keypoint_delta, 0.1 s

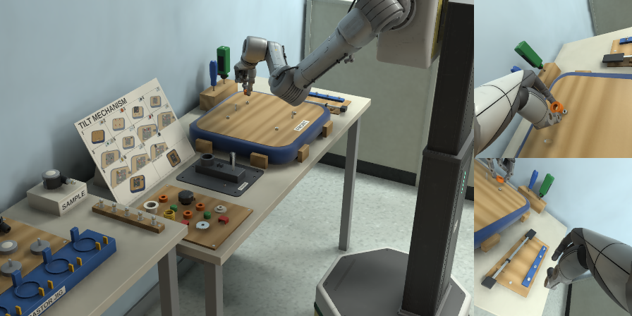R 416 946 2554, 0 100 0, -88 0 48, 7, tips 17 34 123, 18 68 124, 7 47 80, -11 43 71. L 33 994 2379, 0 100 -1, 36 -1 -93, 11, tips 15 -31 134, 16 -68 135, 7 -49 68, -11 -46 60. Base. Camera 1116, 0 48 88, 100 0 0

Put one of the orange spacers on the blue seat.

R499500499501500501501500501t500500499i500499500m500500499r499500500 L502504504495500511503500491t501485496i502515495m500500500r500500500 B500500500
